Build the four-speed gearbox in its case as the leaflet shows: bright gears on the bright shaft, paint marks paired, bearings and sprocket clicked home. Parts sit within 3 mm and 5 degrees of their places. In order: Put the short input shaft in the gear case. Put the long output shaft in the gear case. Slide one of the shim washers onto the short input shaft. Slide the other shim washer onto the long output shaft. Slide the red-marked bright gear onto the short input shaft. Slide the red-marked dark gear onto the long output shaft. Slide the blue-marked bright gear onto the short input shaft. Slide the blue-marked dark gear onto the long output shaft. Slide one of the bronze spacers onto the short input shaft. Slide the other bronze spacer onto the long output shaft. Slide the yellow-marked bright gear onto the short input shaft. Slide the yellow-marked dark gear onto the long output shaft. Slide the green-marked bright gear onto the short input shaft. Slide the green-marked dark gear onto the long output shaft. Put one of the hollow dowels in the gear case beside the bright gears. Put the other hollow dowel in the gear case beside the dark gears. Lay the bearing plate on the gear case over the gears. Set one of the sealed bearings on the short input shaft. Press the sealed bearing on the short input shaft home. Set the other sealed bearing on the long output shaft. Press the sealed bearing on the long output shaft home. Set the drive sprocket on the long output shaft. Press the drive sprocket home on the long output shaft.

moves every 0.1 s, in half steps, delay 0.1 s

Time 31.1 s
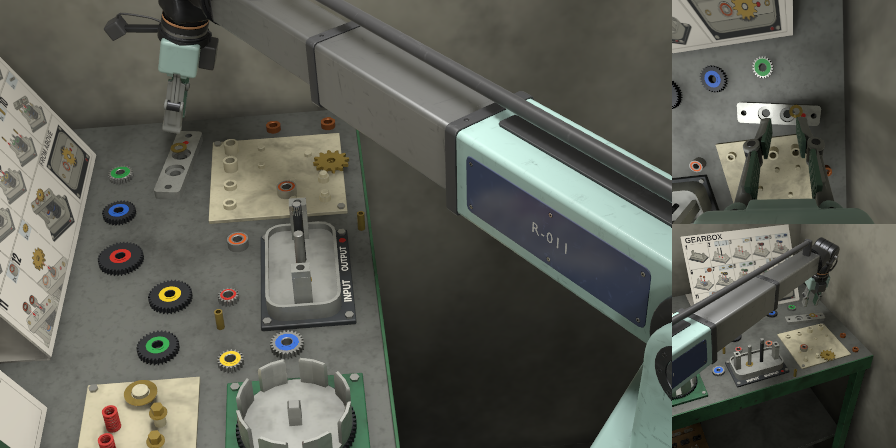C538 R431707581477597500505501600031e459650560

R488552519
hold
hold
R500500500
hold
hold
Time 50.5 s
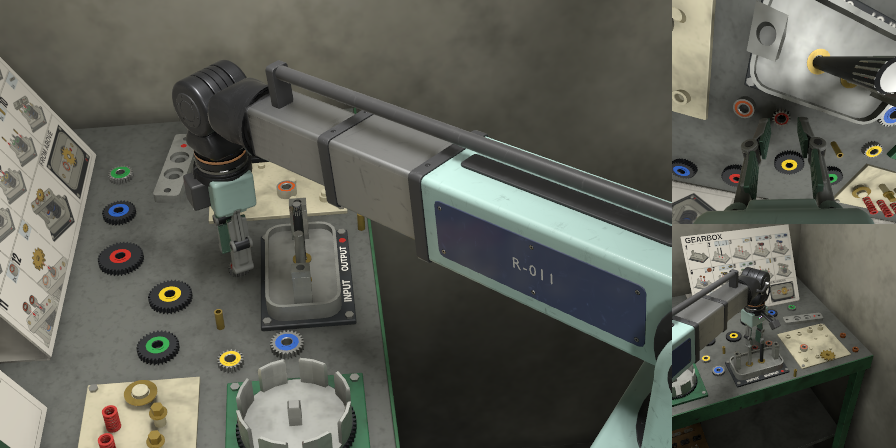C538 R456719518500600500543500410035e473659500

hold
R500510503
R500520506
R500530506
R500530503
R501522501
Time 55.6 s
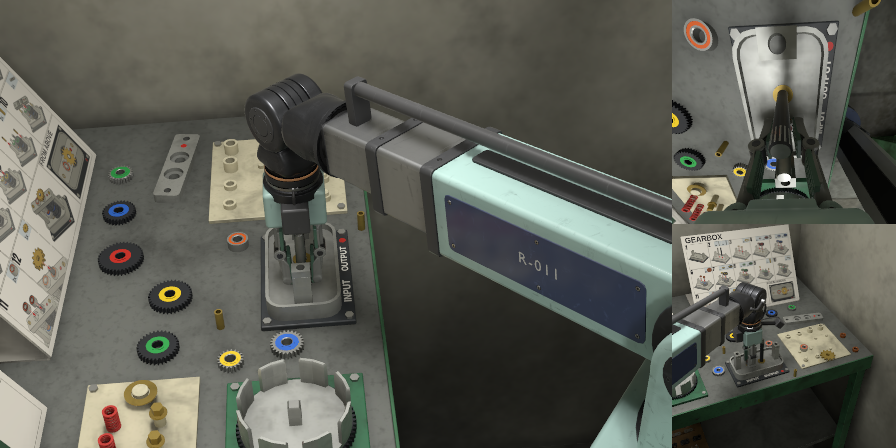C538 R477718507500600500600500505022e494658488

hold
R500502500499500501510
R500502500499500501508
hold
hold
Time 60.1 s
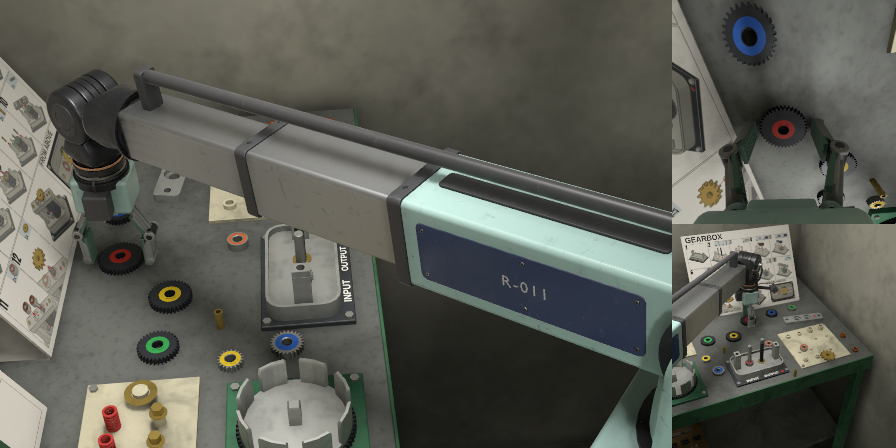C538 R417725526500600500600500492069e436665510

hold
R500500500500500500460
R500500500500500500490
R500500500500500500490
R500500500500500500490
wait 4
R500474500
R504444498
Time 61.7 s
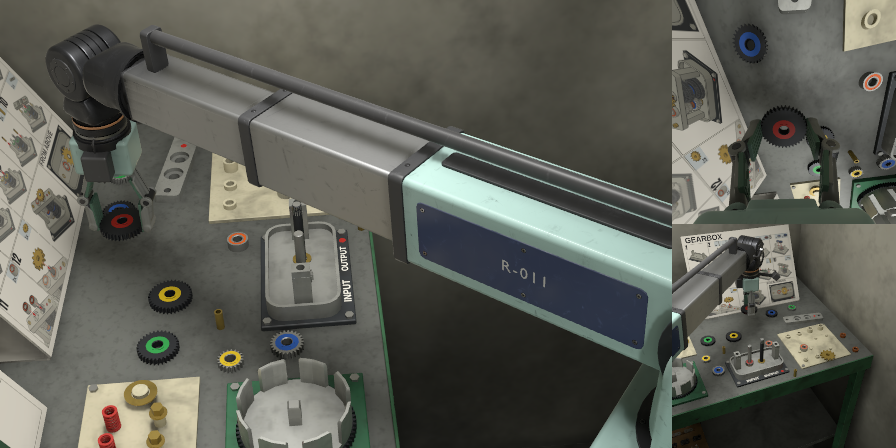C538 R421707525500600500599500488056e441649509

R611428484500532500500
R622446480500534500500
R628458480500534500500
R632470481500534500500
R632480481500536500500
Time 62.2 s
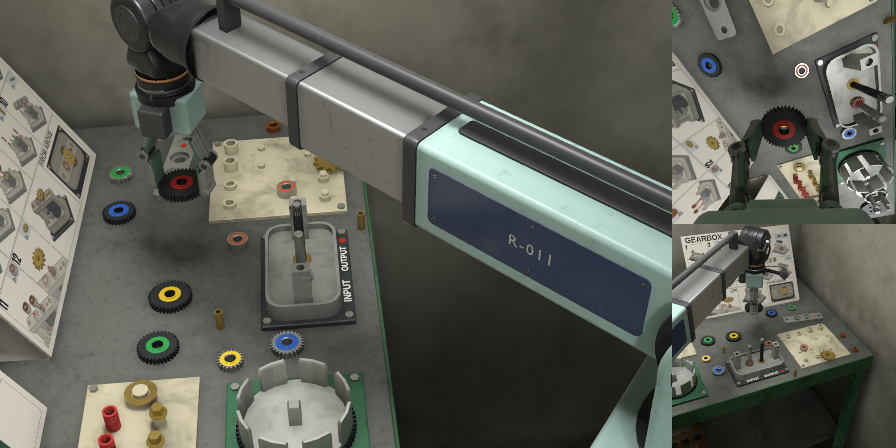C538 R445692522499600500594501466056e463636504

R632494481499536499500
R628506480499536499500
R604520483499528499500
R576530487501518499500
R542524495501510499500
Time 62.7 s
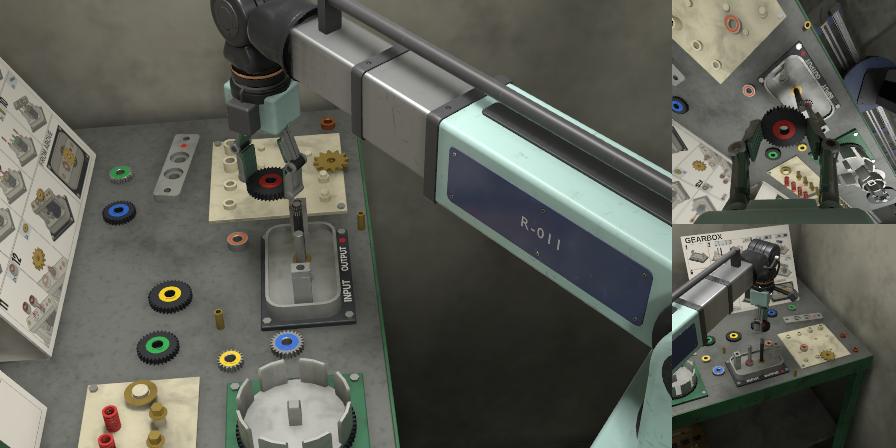C538 R472692518499600499582500443056e488636499

R518514497
hold
hold
hold
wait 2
R500510500
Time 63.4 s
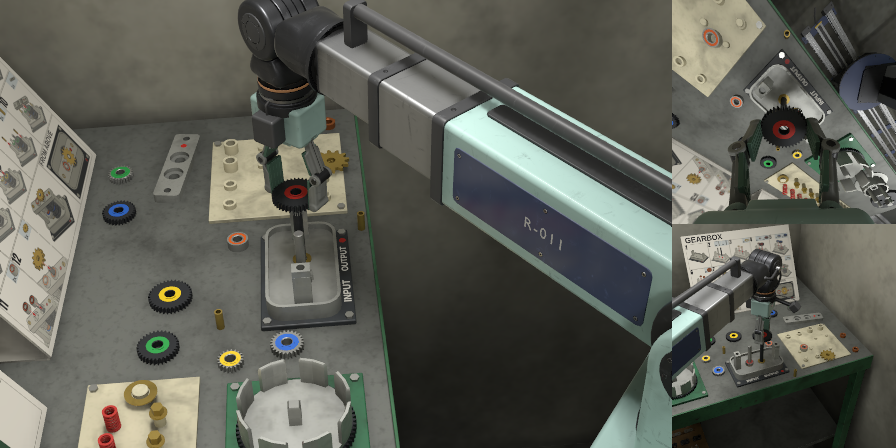C538 R477695517500600500580500440056e493638497

R499520501
R499532501
R499540501
R500556500
R500572500
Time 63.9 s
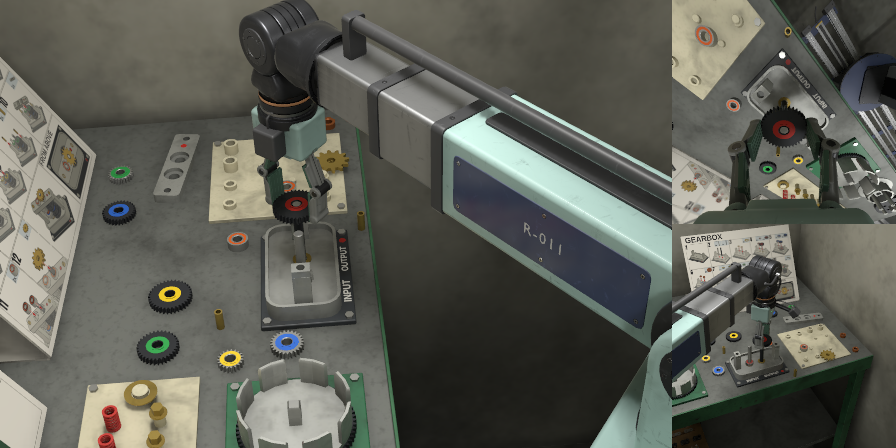C538 R477701517500600500580500440056e493642498

R500582500
R500582500
R500566500
R500546500
R501526499
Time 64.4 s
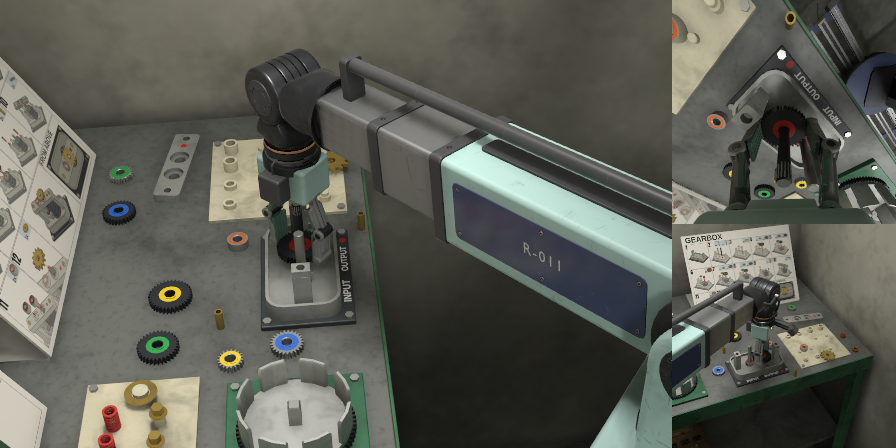C538 R477717517500600500580500440056e492656498

hold
hold
hold
R500500500500500500510
R500500500500500500508
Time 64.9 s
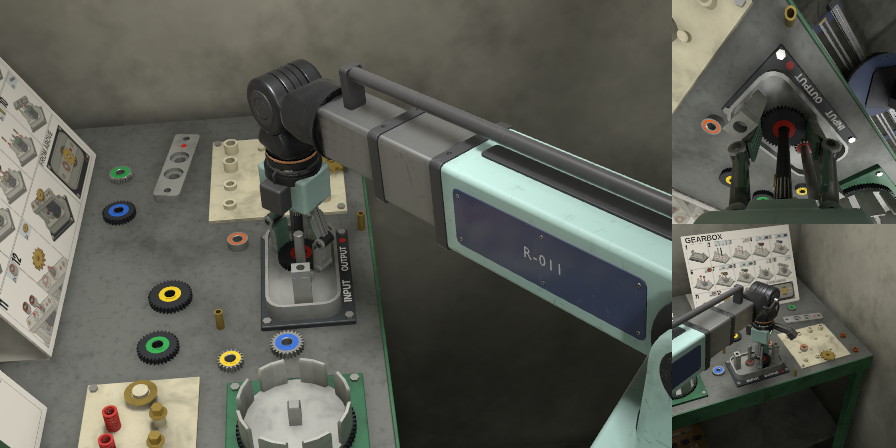C538 R477719517500600500580500440056e493659498

hold
hold
hold
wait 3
R500476500
R499450499
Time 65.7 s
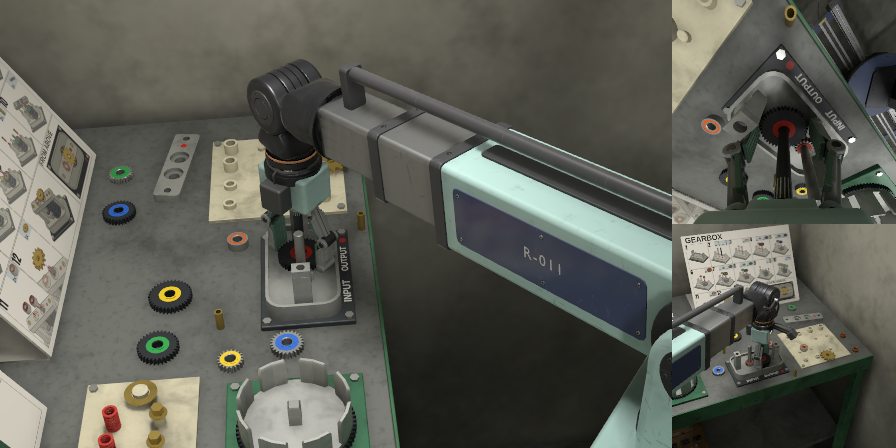C538 R477719517500600500580500440064e493659498

R499426492500496500500
R497416479500490500500
R494426449500470500500
R489444418500452500486
R486470392500436500500
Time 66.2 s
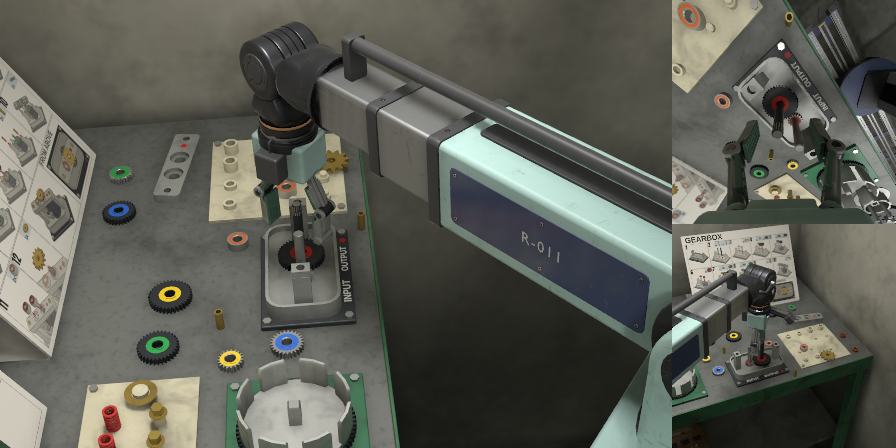C538 R476704512500600500585500448064e493647495

R487494379500428500500
R489520380499428499500
R488544390499432499500
R491564417499450499500
R494574447499468501500
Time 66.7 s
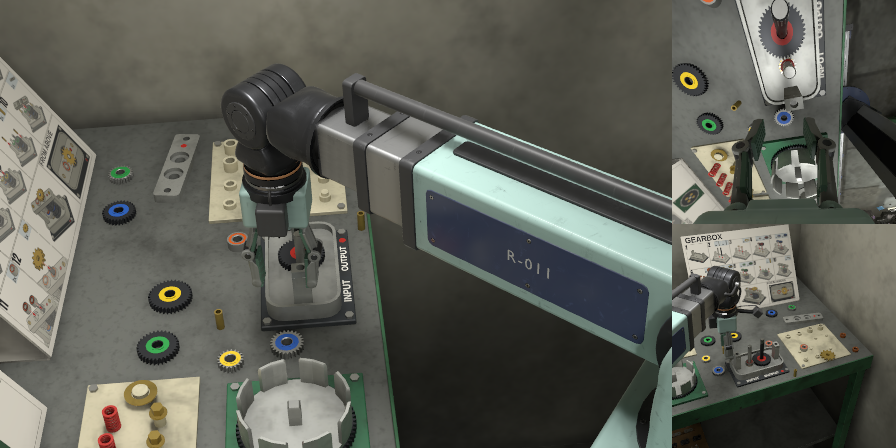C538 R474706488500600500600500495050e492647473

R497570473499484501500
R499562489
R500540497
hold
hold
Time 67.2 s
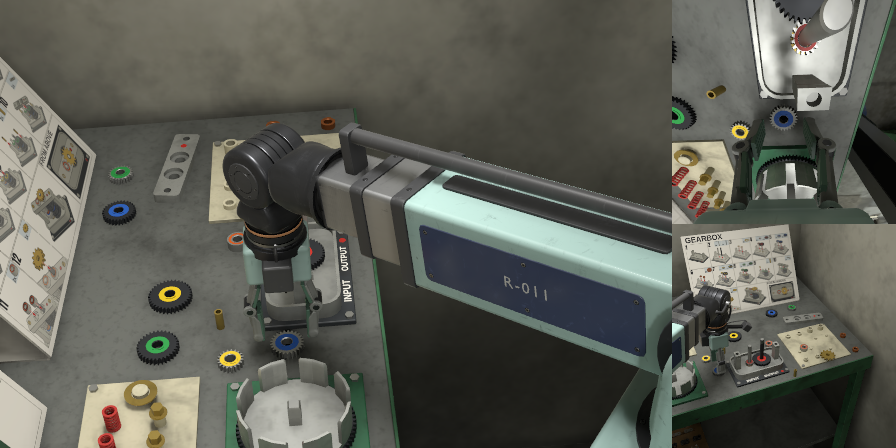C538 R473719483500600500600500506050e492658467

hold
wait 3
R500520500
R500536500
R500536500
hold
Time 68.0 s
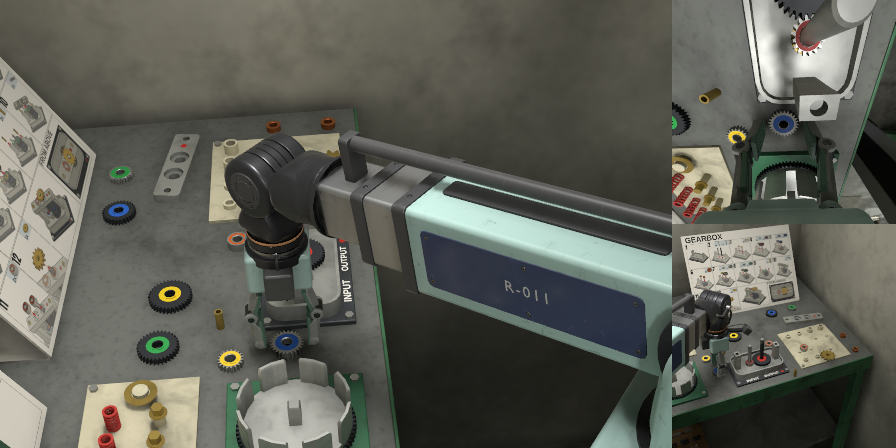C538 R473723483500600500600500506050e492660467

hold
hold
R500500500500500500460
R500500500500500500460
R500500500500500500460
R500500500500500500460
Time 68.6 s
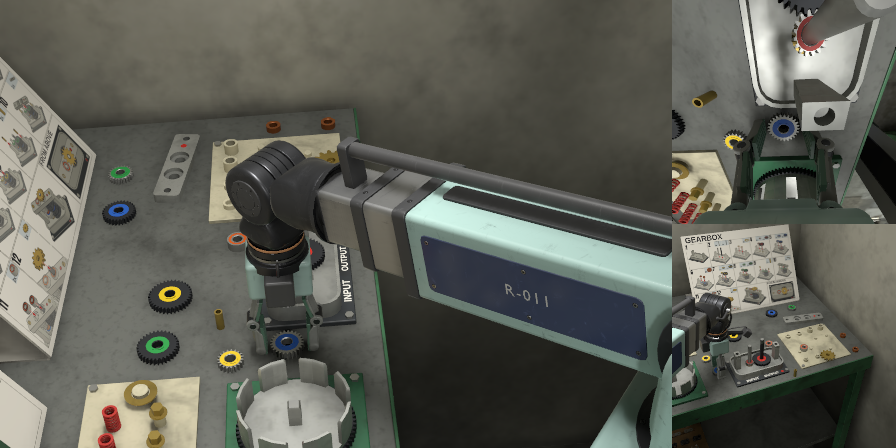C538 R473724483500600500600500506040e492662467

hold
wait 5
R500474500
R500444503
R502408510
R504386522
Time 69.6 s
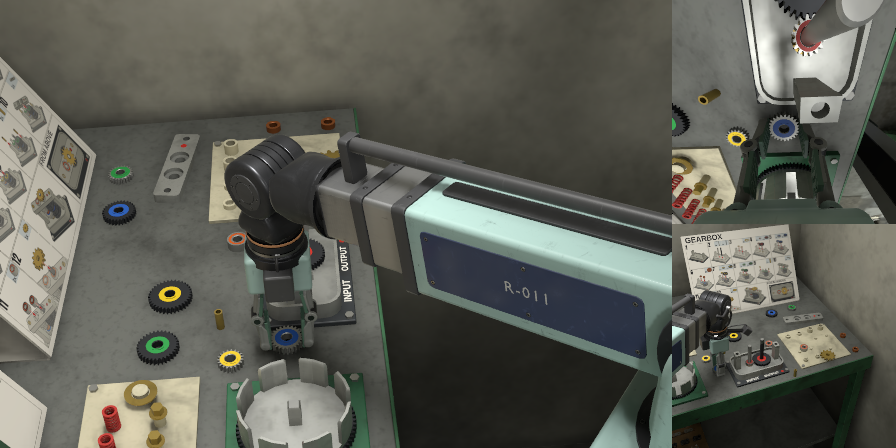C538 R473721483500600500600500506036e492659467

R508382545
R511392566
R517418590
R519446605
R518482594
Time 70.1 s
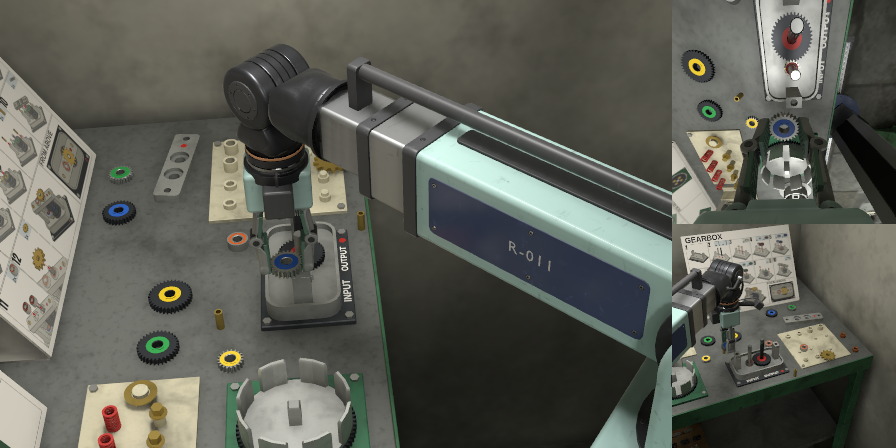C538 R475698493500600499600500506036e493641476

R513510570
R508518536
hold
hold
R500500500
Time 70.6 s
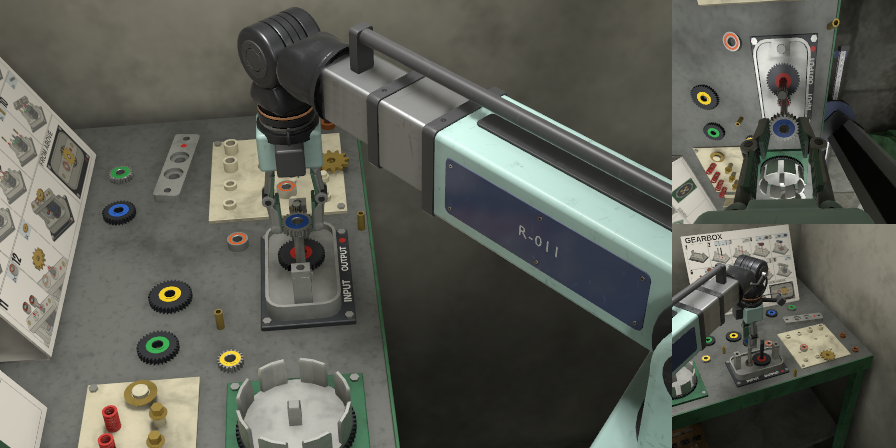C538 R477697507500600499600500506036e494641488

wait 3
R499508501
R499518501
R499524501
R500528500
R500540500
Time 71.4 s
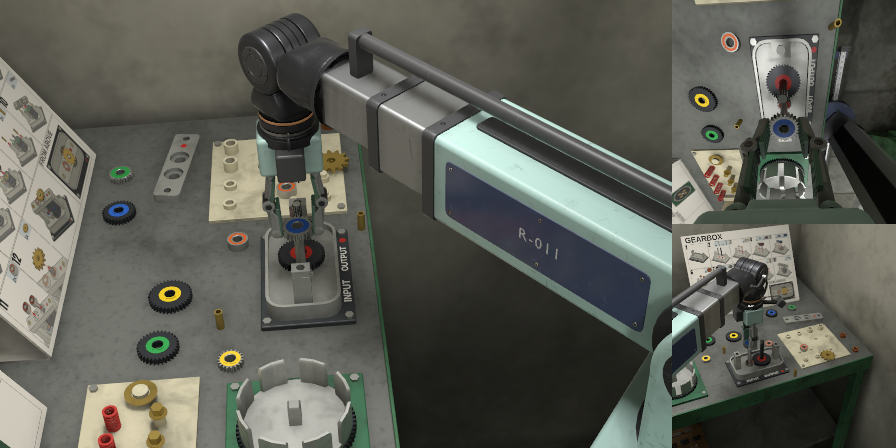C538 R477700507500600500600500506036e494643488

R500554500
R500564500
R500564500
R500552500
R500536500
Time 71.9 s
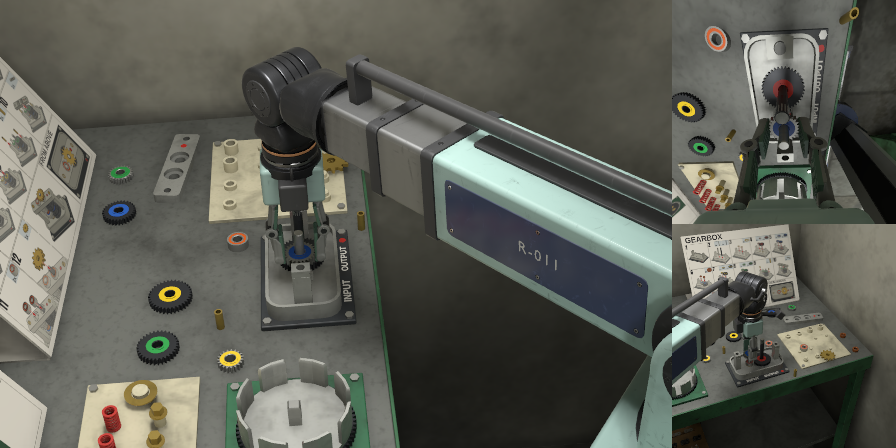C538 R477711507500600500600500506036e494652489

hold
hold
R500502500
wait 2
R500502500500500500510
R500502500500500500508
hold
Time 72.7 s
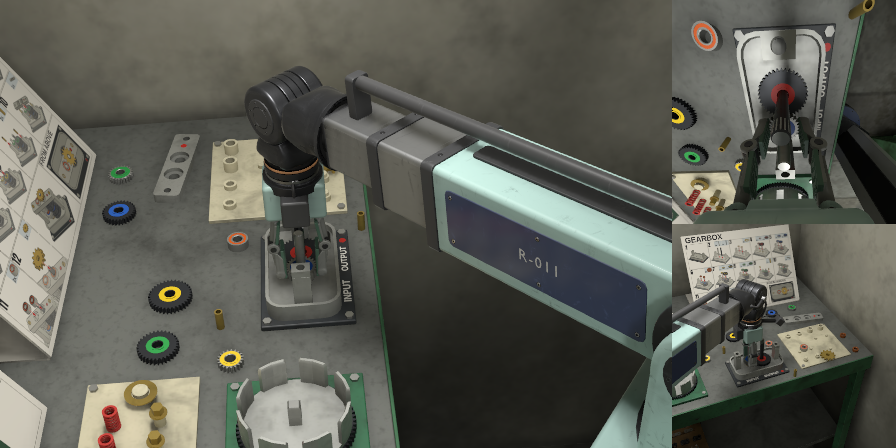C538 R477715507500600500600500506036e494656489

hold
hold
hold
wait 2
R500472500
R500440500
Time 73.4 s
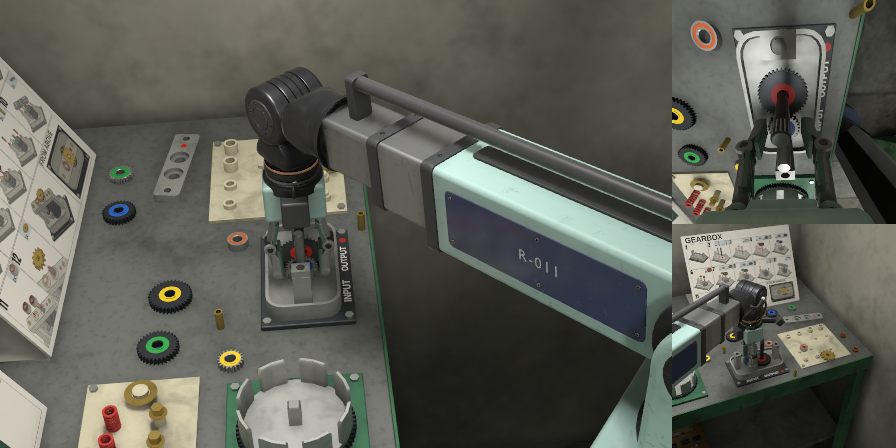C538 R477716507500600500600500506044e494656489

R497410500
R490398505500500500511
R466408523
R437428543
R407454562
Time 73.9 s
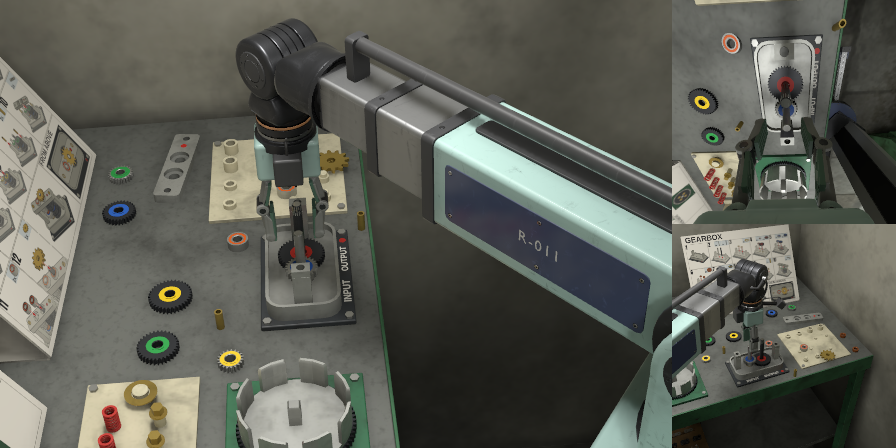C538 R476699508500600500600500506044e492642489

R391472574
R384486579
R383496581
R381506579
R381514579
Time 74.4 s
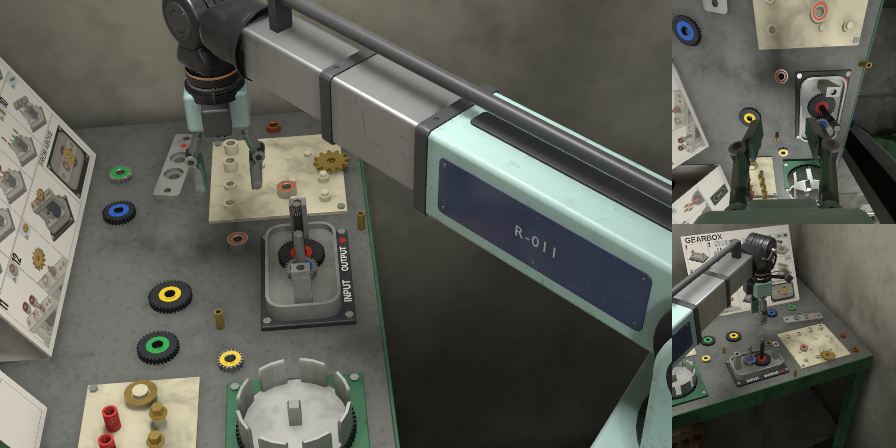C538 R456693521500600500600500505055e471636505

R384524579
R386532578
R388544575
R394556571
R405576565
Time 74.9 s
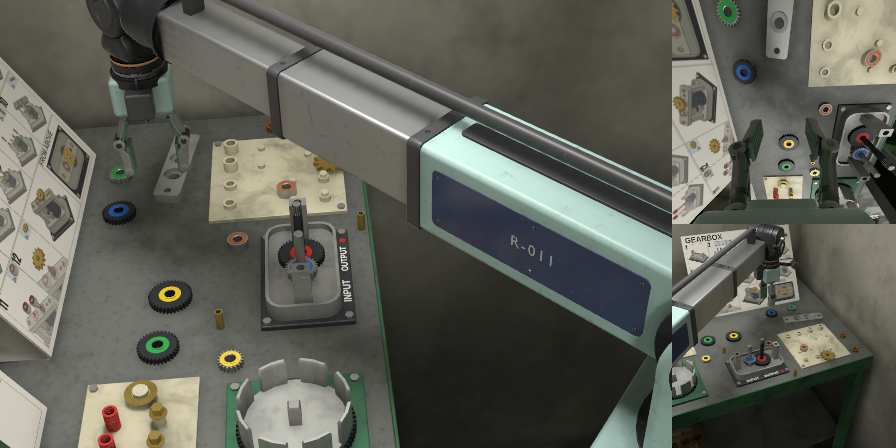C538 R429698539500600499600500506055e447641522

R418592556
R441594539
R463586523
R482558511
hold
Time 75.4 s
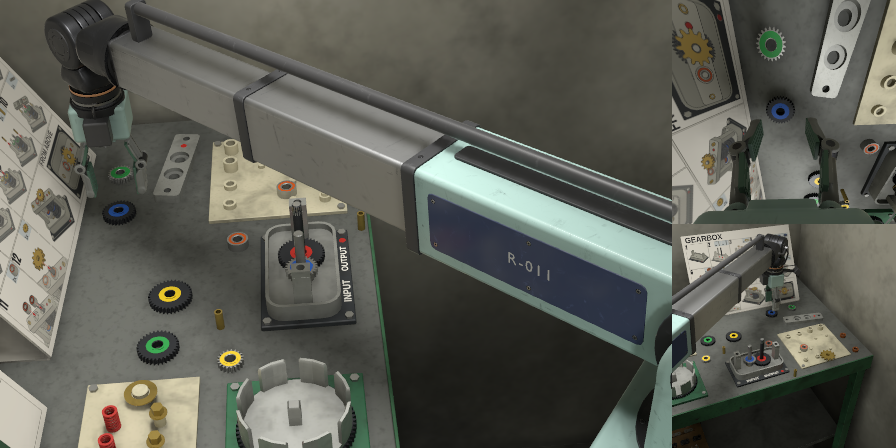C538 R413716550500600499600500506055e431657533

hold
hold
hold
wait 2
R500510500
R500520500
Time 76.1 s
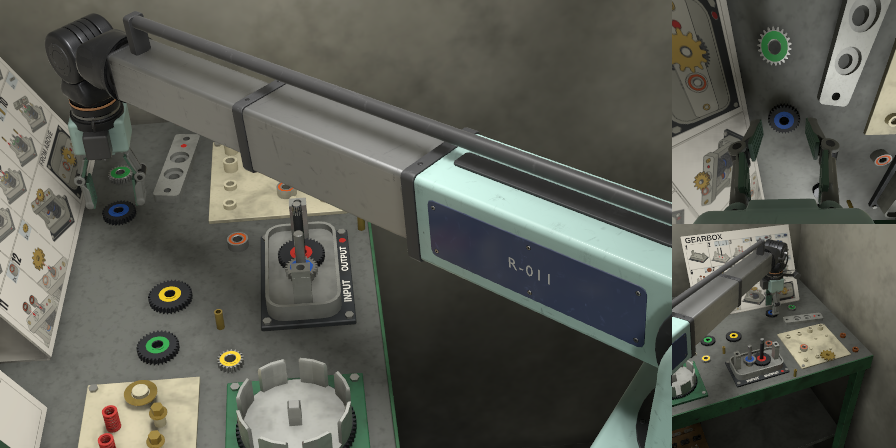C538 R412719551500600500600500506055e430660534

R500528500
R500528500
R501520499
hold
hold
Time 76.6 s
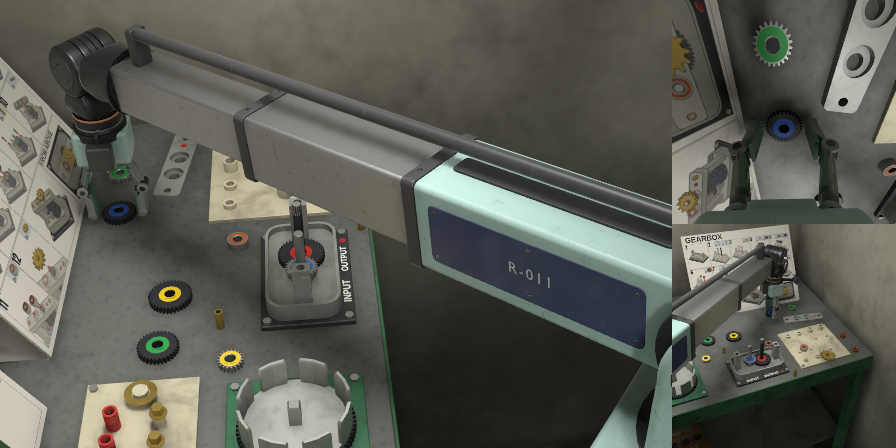C538 R412724551500600500600500506055e430664534

R500500500500500500460
R500500500500500500460
R500500500500500500460
R501500501501500499460
R500500500501500499490
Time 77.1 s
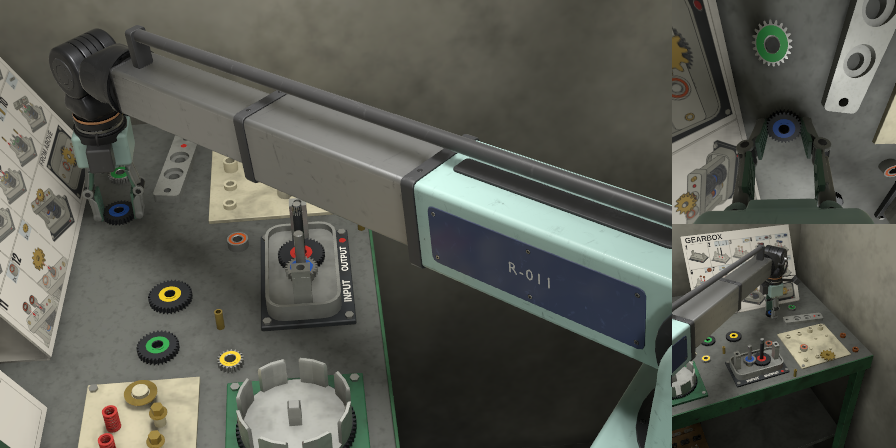C538 R412724551500600500600500506042e431664534

R500500500500500500490
R500500500500500500490
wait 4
R500474500
R504446498
R515410492
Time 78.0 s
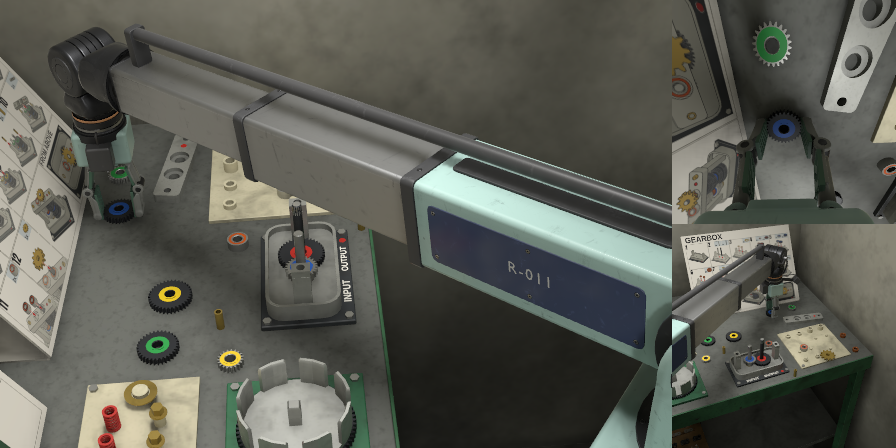C538 R413723551500600500600500506042e430664534

R532392483
R554392473
R574402462
R591418452
R602432446
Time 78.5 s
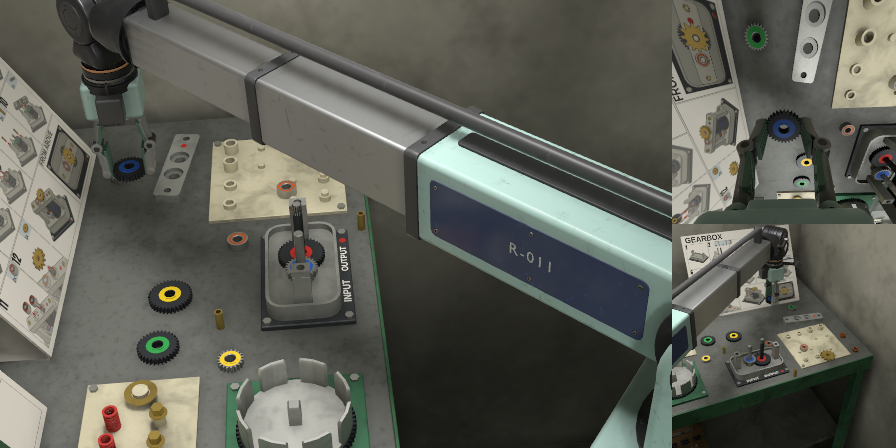C538 R422702546500600500600500506042e438646529

R608446441
R613458439
R615468439
R618476439
R618484439
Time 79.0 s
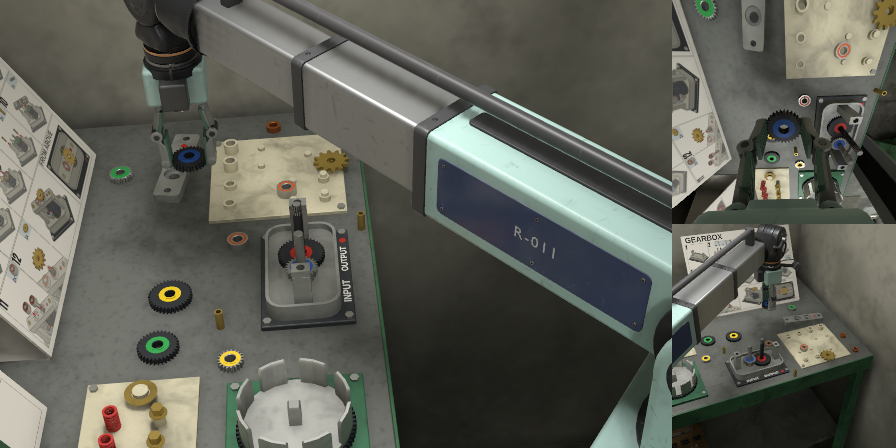C538 R446691533500600500600500506042e460636516

R617490438
R617500438
R614508441
R593522449
R567530463
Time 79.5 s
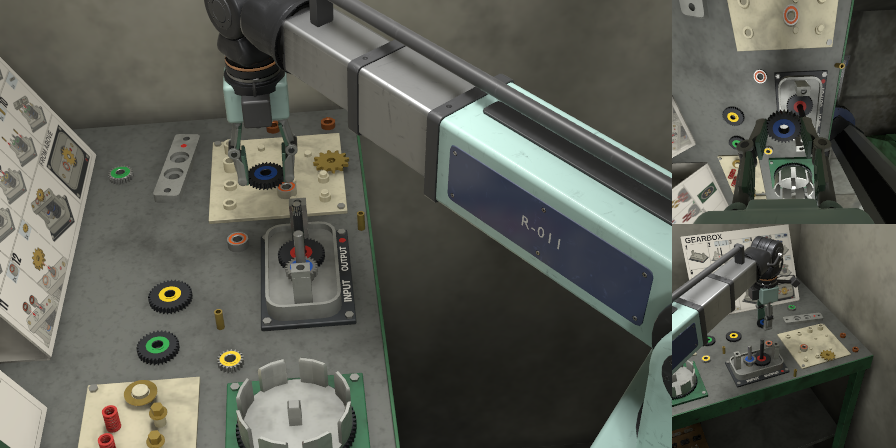C538 R470691520500600500600500506042e484635502

R537526479
hold
hold
hold
hold
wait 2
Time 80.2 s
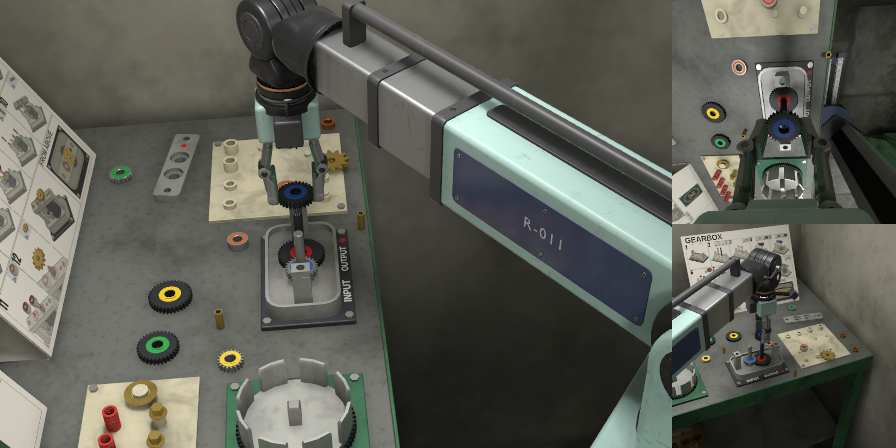C538 R477695517500600500600500506042e492638497

R500508500
R500518500
R500528500
R500534500
R500548500
R500566500
